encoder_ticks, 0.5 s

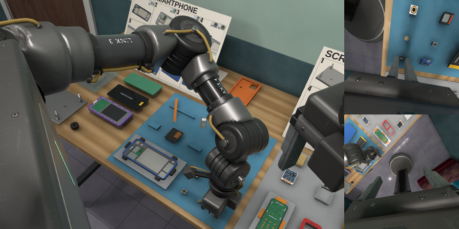R joints 129 17 -85 120 -84 41 -163, 375 -95 482, 0 0 -100, 0 -100 0, 110. L joints 74 16 -111 100 -67 -20 110, 426 122 21, 0 0 -100, 89 46 0, 15. Torso joints 830. Base. Camera 162 -170 787, 29 62 -73, 90 -43 -1
3517,2244,1083,3416,1095,2509,194,110,2884,2234,790,3183,1282,1821,3298,15,830,0,0,2048

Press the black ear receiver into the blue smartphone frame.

3517,2244,1083,3416,1095,2509,194,110,2893,2237,795,3198,1272,1826,3310,12,830,0,0,2048
